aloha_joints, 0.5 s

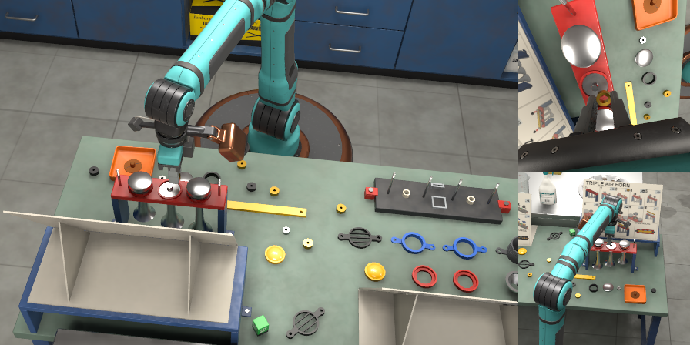R joints 25 5 87 0 88 -109, 646 -272 207, 0 1 -100, -100 10 0, 23. Camera 1609 -147 1374, -64 4 -77, 0 100 5
[0.436, 0.081, 1.526, 0.004, 1.535, -1.910, 0.21]

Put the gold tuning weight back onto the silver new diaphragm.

[0.446, 0.110, 1.509, 0.001, 1.518, -1.920, 0.14]
